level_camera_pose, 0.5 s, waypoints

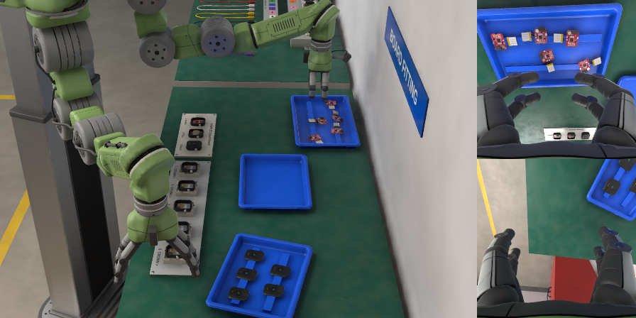R -160 895 964, 0 100 0, 99 0 13, 126, tips 18 -74 147, 18 74 147, -18 74 147, -18 -74 147. L 236 965 1809, -1 100 -1, -7 -1 -100, 50, tips 18 33 132, 18 -33 132, -18 -33 132, -18 33 132. Base. Camera 1883, 0 55 83, 100 0 0
R460724491500600500599500513126t500500500i500500500m500500500r500500500 L559741702499600499493499400050t500500500i500500500m500500500r500500500 B500500500

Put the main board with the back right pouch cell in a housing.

L566740709500600500475500403050t500500499i500499500
